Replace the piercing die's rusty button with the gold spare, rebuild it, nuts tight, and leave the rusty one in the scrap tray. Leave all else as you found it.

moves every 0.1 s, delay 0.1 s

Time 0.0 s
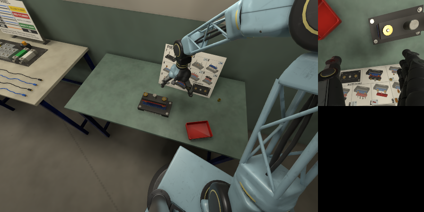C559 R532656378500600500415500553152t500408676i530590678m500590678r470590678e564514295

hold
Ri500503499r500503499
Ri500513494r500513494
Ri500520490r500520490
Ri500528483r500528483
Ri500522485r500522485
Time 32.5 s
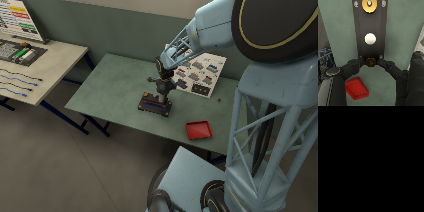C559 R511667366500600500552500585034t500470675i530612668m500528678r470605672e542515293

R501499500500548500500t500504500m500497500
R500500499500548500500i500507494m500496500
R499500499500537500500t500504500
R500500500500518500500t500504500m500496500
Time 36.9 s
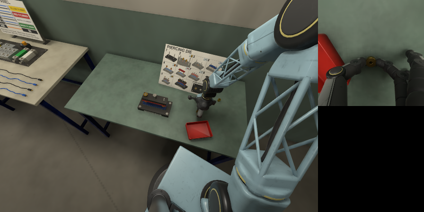C559 R572697358500600500528500596023t500476676i530597675m500522678r470606672e573524309

R500501500500500500500
Rt500499500m500501500r500500501
Rt500498500m500501500r500498502
Rt500494500i500503498m500506500r500501499
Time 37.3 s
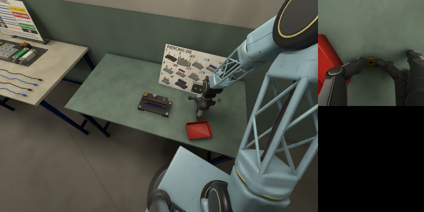C559 R572698358500600500529500596027t500474676i530599675m500524678r470607671e573525310

R500499500t500491500i500514492m500509500r500511492
R500490500t500490500i500520487m500510500r500514490
R498478500t500495500i500518487m500505500r500515489
R490469501500503500500t500499500i500510492m500501500r500510492
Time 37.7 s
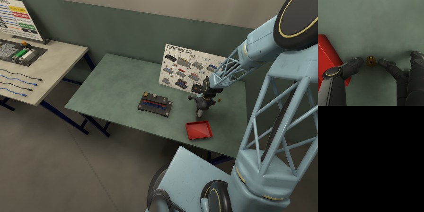C559 R572697358500600500529500596041t500467676i530611668m500532678r470614666e573524308

R479467504500507500500i500508493m500498500r500506495
R465469507500511500500i500508493r500504496
R456471508500514500500t500501500i500508493
R453473509499516500500i500505496r500502498
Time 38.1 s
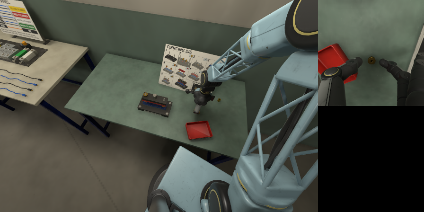C559 R564683360500600501538500592043t500465676i530618662m500532678r470623659e566516299

R452474509499516500500i500505496r500504496
R452473510500515500500
R452473509500515500500
R452473509500515500500r500505496
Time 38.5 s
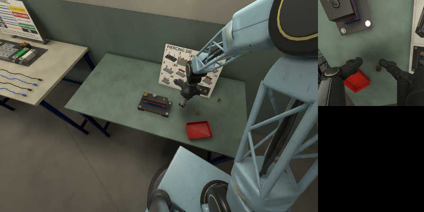C559 R543672364500600500559500581042t500466676i530624658m500532678r470622660e554513292

R452474509500515501500i500502498
R451477509500516501500r500503497
R450481509500516500500
R448488510500516500500r500499500
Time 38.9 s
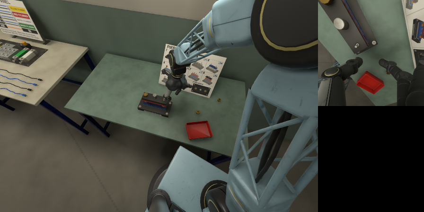C559 R522660368500600500576500565042t500466676i530623659m500532678r470625656e545511288

R446493510500517500500
R446497510500518501500
R447499510500517501500r500501500
R451502509500516501500r500500501
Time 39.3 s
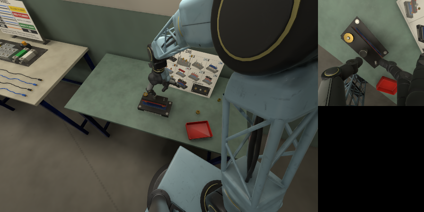C559 R500657372500600500590500543042t500466676i530623659m500532678r470624657e534515289

R457506508500514500500r500500501
R471516505500509500500
R485524503500504501500
R495524501501501501500r500501499
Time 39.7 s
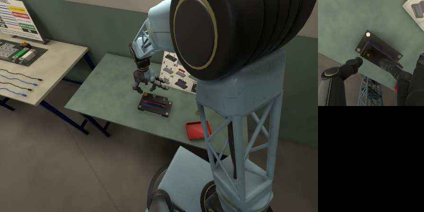C559 R481661375501600499597499523042t500466676i530623659m500531678r470624658e522522296

R499518500t500501500i500502498m500498500
R500510499t500505500m500495500
R501505499t500508500m500492500
Rt500510500m500495500
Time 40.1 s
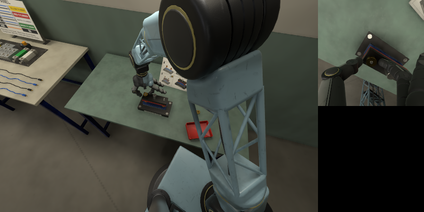C559 R480668376500600500597500523039t500467676i530622659m500530678r470623658e520524297

Rt500505500m500495500
Rt500505500m500499500
Rt500504499i500502498m500492498r500501499
Rt500514495i500499501m500477491r500498502
Rt500522490i500495504m500464483r500494505
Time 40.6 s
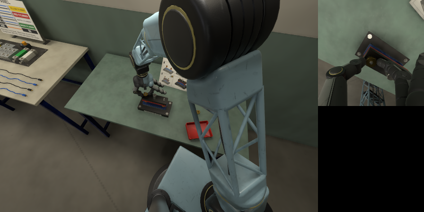C559 R480668376500600500597500523025t500475676i530621660m500523678r470623659e520524297

R501500500500497500500i500492506m500466484r500491507
R500499500500480500500t500522491i500492506r500491507
R500499500500461500500i500492506m500467485r500494505
R501499500500452500500t500521492i500492505r500497502
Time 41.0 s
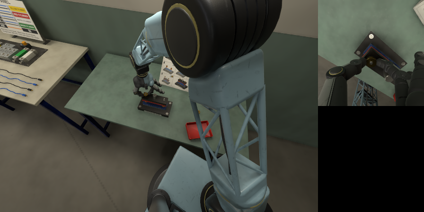C559 R480668376500600500591500541023t500476675i530613666m500523677r470610669e521524298

R502499498500451500500i500493505m500468486
R501499499500451501500t500520492m500469486r500498501
R500499500499451500500i500496502m500470487r500497502
R500499500500451500500t500519492i500501499r500497502
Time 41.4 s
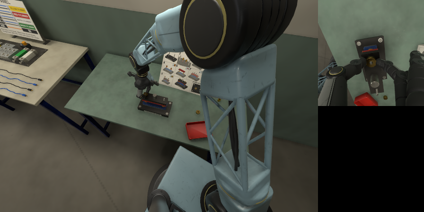C559 R480668376500600500532500595022t500476675i530605672m500522677r470607671e530524303

R500499500500451501500t500519493i500502499m500471488r500497502
R500499500500451501500t500516494i500499500m500475490r500499501
R500499500500451500500t500507498m500489497
R500499500500452500500t500499500i500497501m500499500r500501499
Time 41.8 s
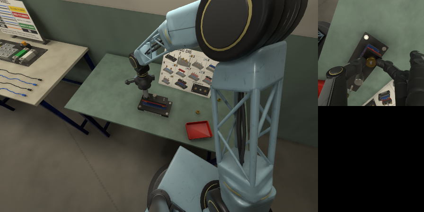C559 R480668376500600501460499592023t500476675i530603673m500522678r470606672e538525308

Rm500501500r500501499
R500500500499512500500i500501500
R500500500499540500500t500500499m500501499
R500500500500549500500t500498499m500502499
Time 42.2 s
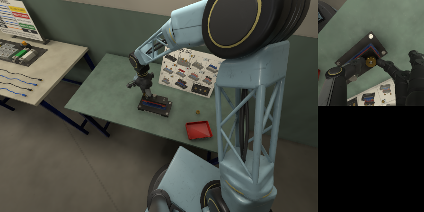C559 R481668376500600500464500593027t500474676i530604672m500524678r470606671e538526308

R500500500500549500500t500497499m500503499
R500500499500548500500t500497500m500503500
R500500500500548500500i500506496r500505497
R500500500500549500500i500512492r500511492
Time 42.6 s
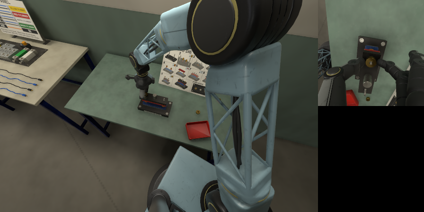C559 R480668376500600500526500596032t500471675i530604672m500527677r470607671e532524304

R500499500500549500500i500515489m500501501r500511492e485499491
R500500500500548499500t500501501i500515488m500499501r500512490
R501500500500548499500t500503501m500496501
R500500499500545500500t500504500m500495500
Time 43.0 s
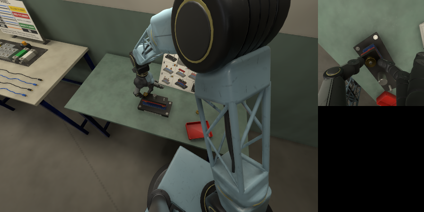C559 R480668376500600500584500554033t500471676i530619662m500527678r470619662e525524300

R500499499500528500500t500505500m500495500
R500499500500506500500t500501500m500499500
R500500500500481500500t500507498i500502498m500488496r500501499
R500500500500461500500t500516494i500498501m500474489r500497502
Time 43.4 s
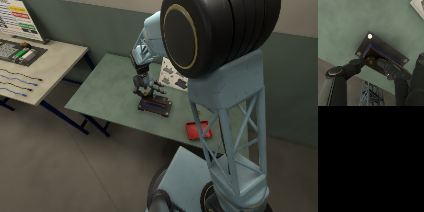C559 R480668376500600500596500527027t500474676i530622660m500524679r470623659e520524298

R500499500500452500500t500522491i500494505m500465483r500493505
R500499500500451500500t500520492i500493506m500468485r500492506
R500499500500451500500t500520492i500494504r500495504
R500499500500451501500i500495503m500470487r500498502
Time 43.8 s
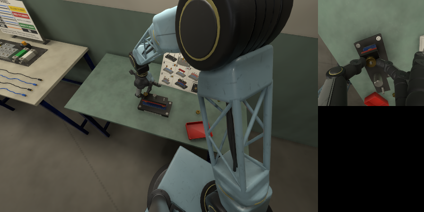C559 R480668376501600500548500588022t500476675i530612667m500522677r470609669e528524303

R500499500500452501500t500519493i500495503r500499500
R500499500500452501500i500493504m500471487
R500499500500452500500t500515494m500475490r500499501
R500499500500452500500t500507498i500499500m500489497r500501500
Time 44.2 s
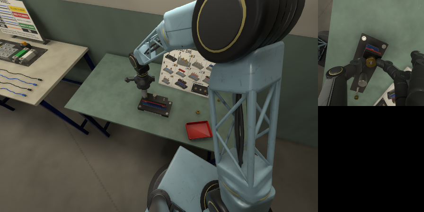C559 R481668376500600500487500599022t500476675i530606671m500522677r470608670e534525306

R500499500500451500500t500499500i500505497m500500501
R500499500500473501500i500505497m500501500
R500500500500512501500
R500500500500540500500t500500499m500500499
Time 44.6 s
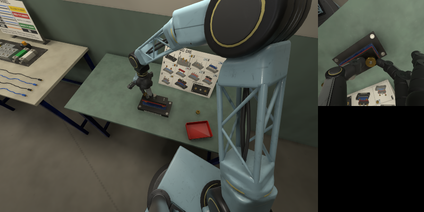C559 R480668376500600500448500585026t500474676i530609669m500523678r470609670e539526309

R500500499499549500500t500498499m500502499
R500499500499549500500t500497499m500504499
R501499500500549499500t500497500
R500500499500549499500i500504498m500503500r500504497
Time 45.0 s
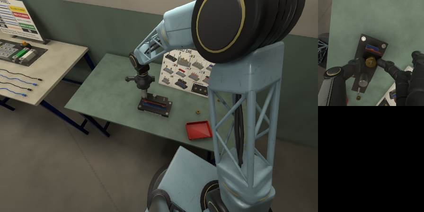C559 R480668376500600500518500598032t500471675i530609669m500527677r470609670e532524304

R500500499500548500500t500499501i500509493r500509493
R501500500500548500500t500499501i500511492m500501501r500510493
R500500500500548500500t500501501i500510491m500499501r500514488
R499500500500548500500t500504501m500496501
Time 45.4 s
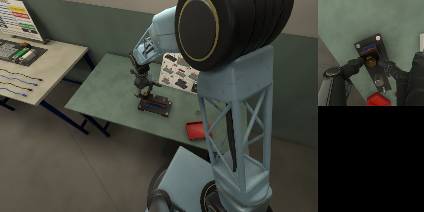C559 R480668376500600500579501561035t500470676i530618663m500528678r470618663e524524300

R500500500500545499500t500505500m500495500
R501500500500528499500t500505500m500495500
R500500500501506500500t500503499m500496499r500501500
R500499500501481500500t500510496i500503498m500484494r500497503
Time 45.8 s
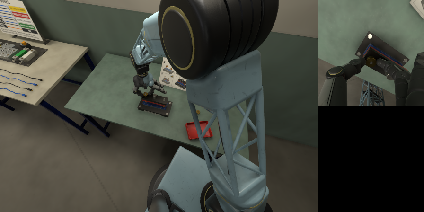C559 R481668376500600500597500524026t500474676i530619662m500524678r470625657e520524297

R500499499500461500500t500518493i500499501m500472488r500493506
R500499500500452500500t500521491i500495504m500467485r500493506
R500499500500451500500i500491507r500492506
R500499500500451500500t500521492i500491506m500469486r500492506
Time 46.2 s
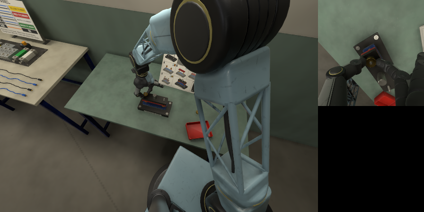C559 R480668376500600500563500577022t500476675i530616665m500522677r470617663e526524301

R500499500500452500500t500520492i500493505r500492506e522501512
R500499500500452501500i500494504r500492505
R501499500500452501500i500492505m500470487r500492505
R500499500500451500500t500517494i500496503m500475490r500494504
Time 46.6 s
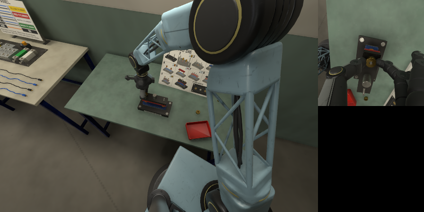C559 R480668376500600500505500600022t500476675i530608670m500522677r470608669e533525305

R500499500500451500500t500507498i500501499m500489497r500501500
R500499500499452500500t500499500i500505497m500499500r500505497
R500499500499463500500i500504497m500501500
R500499500500482500500
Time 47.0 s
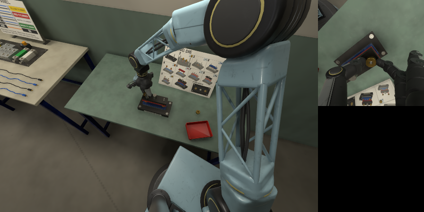C559 R480668376500600500438500579025t500474676i530606672m500523678r470609669e540526310

Rt500500499i500503498m500501499
Rt500499499m500502499
Rt500497499m500503499
Ri500503498m500503500
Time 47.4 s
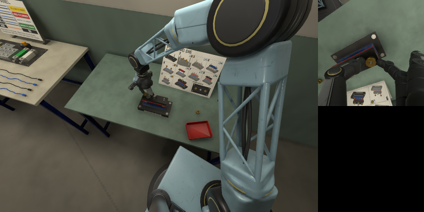C559 R480668376500600500432500573028t500473675i530609670m500525677r470610668e542526310

R500500500500511500500t500498500m500502500
R500500500500530500500t500499501i500505496m500501501r500506495
R500500499500544500500t500499501i500505496m500501501r500510492
R500500499500548500500t500499501i500505496m500501501r500511492
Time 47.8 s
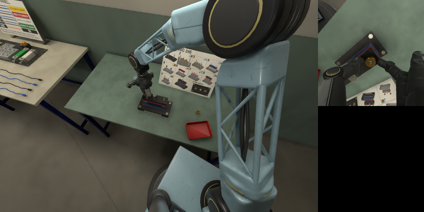C559 R480668376500600500456500590033t500471675i530611668m500527677r470613666e540526309

R501500500500549500500i500513489m500501500r500508494
R501500500500549500500r500505496
R500499500500548500500i500511491
R500499500500548500500
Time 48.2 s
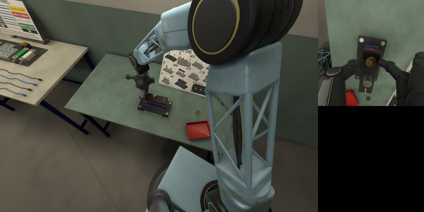C559 R481668376500600500527500596035t500470676i530617663m500528678r470623658e532524305

R500500500500548500500i500506494r500501499
R500500499500548500500t500502500m500498500
R500500500500548500500t500505500m500496500
R500500500500545500500m500496500
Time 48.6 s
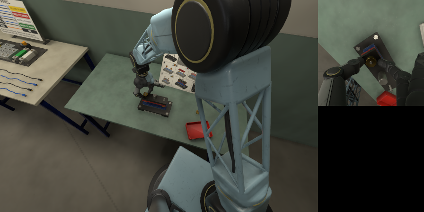C559 R480668376500600500584500554034t500471676i530620661m500527678r470624657e525524300

R500500500500528499500t500505500m500496500
R501499500500506499500t500504500m500496500
R501499500500481500500t500502499m500497499
R501500500500461500500t500505498i500503498m500491497r500496503
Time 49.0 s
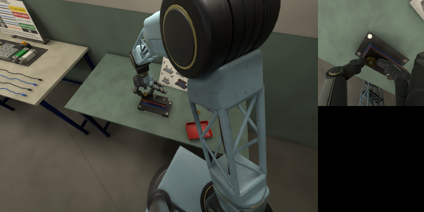C559 R481668376500600500594500534026t500475676i530619662m500524678r470625657e522524298

R500500500500452500500t500510496i500498501m500485494r500493506
R500500500500451500500t500511496i500494504m500484494r500493506
R500499500500451501500t500511497i500492506r500492506
R500499500500451501500i500492506r500492506
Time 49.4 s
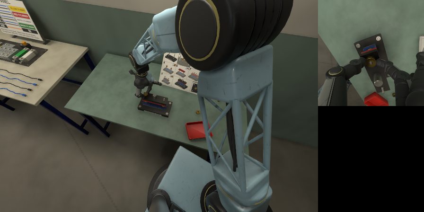C559 R480668376500600500548500588023t500476675i530615665m500522677r470617664e529524303

R501499500500452501500i500492505r500492506
R500499500500452500500t500511496i500492505m500485495r500492505
R500499500500452500500t500509497i500494504m500487496r500494504
R500499500500452500500t500504499i500501500m500494499r500500499
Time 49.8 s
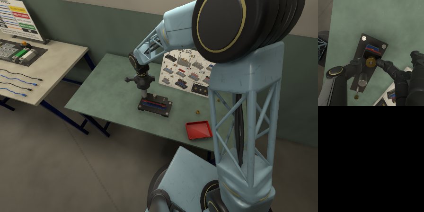C559 R480668376500600500478500597023t500476675i530606671m500522677r470607670e536525307

R501499500500452501500t500499500i500505497m500500499r500505497
Rm500501500
R500500500500512500500t500499500
R499500500500540500500t500499500m500501500
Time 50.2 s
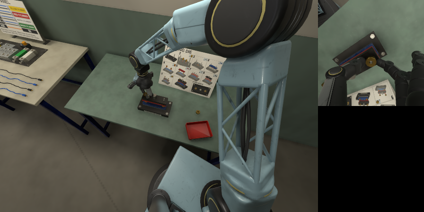C559 R480668376500600500441500581027t500474676i530610669m500524677r470612667e540526309

R499500500500549500500t500498500m500502500
R501500500500549500500t500497500m500503500
R501500500500549500500
R500500499500548500500t500498500i500503498m500501500r500503498
